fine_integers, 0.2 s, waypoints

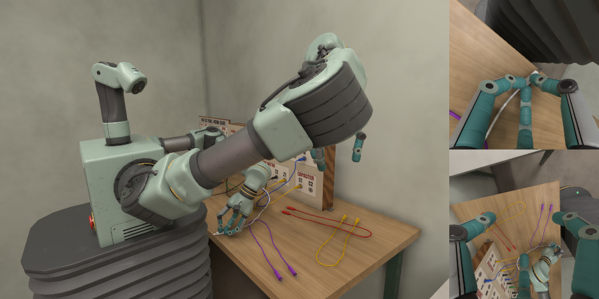R 448 -337 1150, 5 -5 -100, -74 67 -6, 96, tips 0 -56 147, 48 28 146, -48 28 146. L 330 -8 832, -52 18 -84, -79 28 55, 7, tips 0 19 147, 7 -1 142, -9 -1 142. Base. Camera -65 -705 1330, 49 84 -24, 85 -52 -6
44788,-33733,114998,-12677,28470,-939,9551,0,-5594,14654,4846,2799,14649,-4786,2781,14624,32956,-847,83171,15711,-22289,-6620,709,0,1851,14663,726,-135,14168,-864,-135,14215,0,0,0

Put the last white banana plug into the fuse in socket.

44791,-33725,114998,-12677,28471,-950,9568,0,-5647,14635,4856,2794,14642,-4834,2838,14631,32890,-748,84249,16200,-21935,-6448,0,0,1570,14580,-384,231,13489,140,173,13614,19,3,-4
